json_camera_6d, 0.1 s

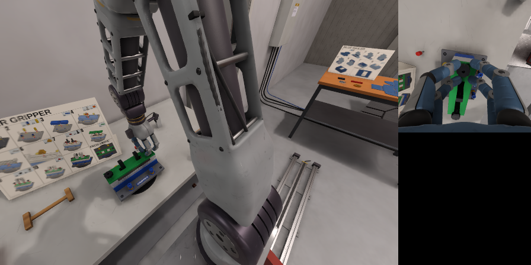R -220 69 586, -1 74 67, 84 37 -40, 16, tips 19 -14 147, 18 18 148, -18 14 147, -18 -14 146. Base. Camera 564, 0 -75 -66
{"arm": {"position": [-0.220, 0.069, 0.586], "rotation": [0.541, -0.560, 0.628, 0.841, 0.365, -0.398], "gripper": 0.016, "thumb": [0.019, -0.014, 0.147], "index": [0.018, 0.018, 0.148], "middle": [-0.018, 0.014, 0.147], "ring": [-0.018, -0.014, 0.146]}, "base": [0.000, 0.000, 0.000]}

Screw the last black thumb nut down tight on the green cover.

{"arm": {"position": [-0.216, 0.046, 0.568], "rotation": [0.496, -0.578, 0.648, 0.868, 0.336, -0.365], "gripper": 0.018, "thumb": [0.019, -0.018, 0.147], "index": [0.018, 0.019, 0.147], "middle": [-0.018, 0.018, 0.147], "ring": [-0.018, -0.026, 0.149]}, "base": [0.000, 0.000, 0.000]}
